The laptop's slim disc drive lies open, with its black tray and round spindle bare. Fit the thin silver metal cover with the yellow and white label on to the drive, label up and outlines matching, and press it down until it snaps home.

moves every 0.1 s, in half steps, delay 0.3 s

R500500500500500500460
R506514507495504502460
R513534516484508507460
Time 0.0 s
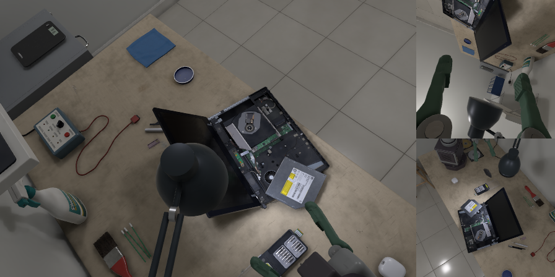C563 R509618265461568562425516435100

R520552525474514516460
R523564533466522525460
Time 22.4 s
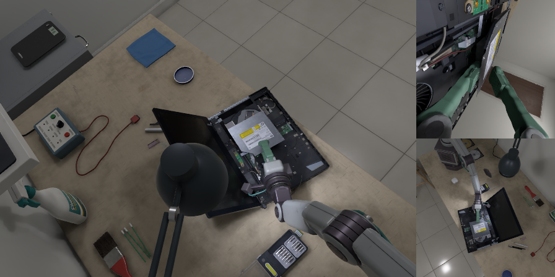C563 R507701339483534593494406534014

R506502479
R507498477
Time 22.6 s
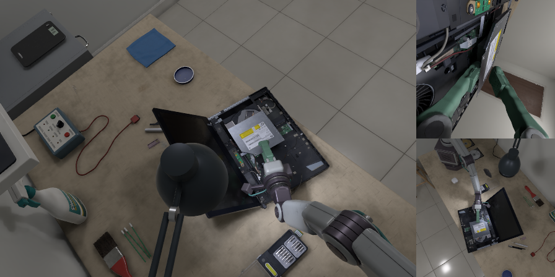C563 R507702338483534592494406534014

R506500479
R505500487
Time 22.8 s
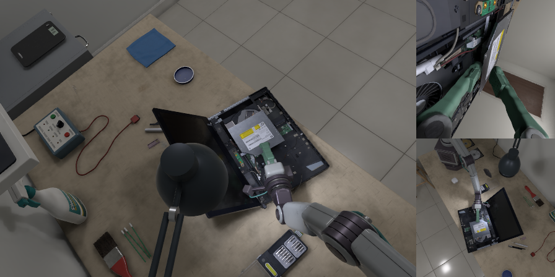C563 R508702336483534592494406534014

hold
hold
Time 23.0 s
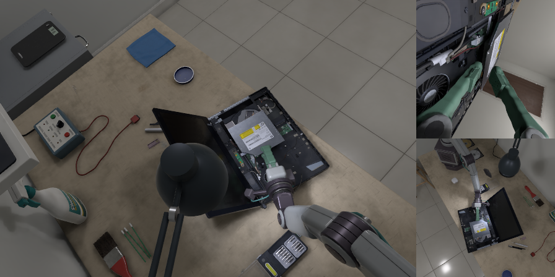C563 R509703334483534592494406534014

hold
R491500494496496499486
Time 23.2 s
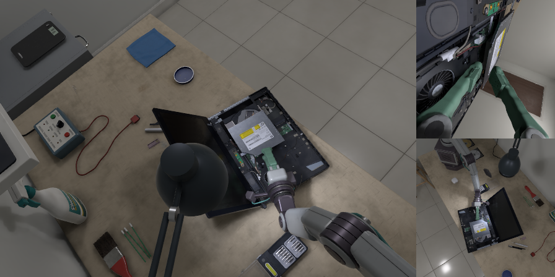C563 R509702333483534592494406534014

R487500490493494497500
R490498498
R497500512
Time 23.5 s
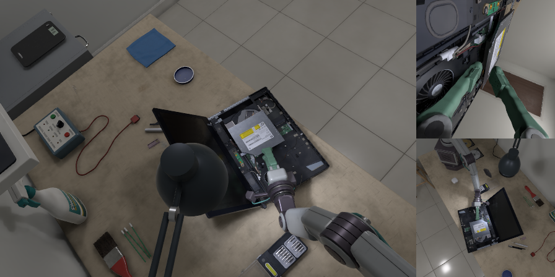C563 R508702332482536592493407535008

R501500518
R501500518
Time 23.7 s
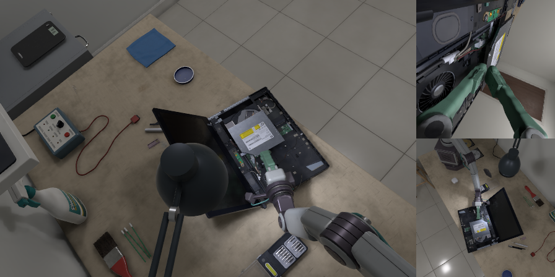C563 R507702332481537591492407536000

R500500517
R500502515
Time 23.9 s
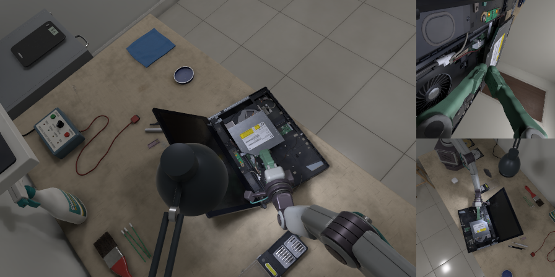C563 R507702334481537591492407536000

R501500509
hold
